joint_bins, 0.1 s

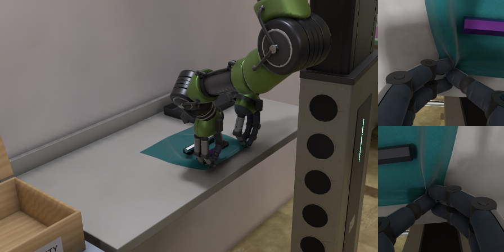R joints -58 -36 104 28 -33 137, 150 -57 25, 0 0 -100, -15 -99 0, 0, tips 0 -16 143, 12 -5 143, -12 -5 144. L joints -17 -36 104 43 -68 82, 174 119 25, -1 0 -100, -15 -99 0, 0, tips 0 15 143, 12 4 144, -12 8 143. Torso joints 845. Base. Camera -427 1131 642, 50 -77 -40, -84 -53 -3

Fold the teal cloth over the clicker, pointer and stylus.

137 127 134 131 119 121 0 128 128 128 128 128 128 128 128 128 129 129 134 126 122 132 0 128 128 128 128 128 128 128 128 128 128 128 128 128
